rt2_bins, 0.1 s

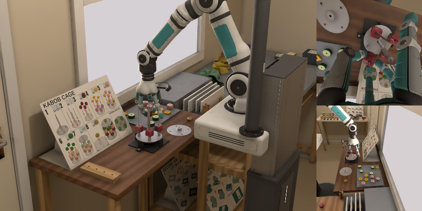R 497 40 1005, -4 4 -100, 66 75 1, 29, tips 0 -23 147, 104 -34 137, 13 18 147, -13 18 147, -108 -35 134. Base. Camera -640 1687 1918, 50 -76 -41, -84 -55 0

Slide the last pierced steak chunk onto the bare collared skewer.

0 128 127 117 130 130 128 232 128 128 128 128 128 128 128 128 128 128 128 128 128 128 128 128 128 128
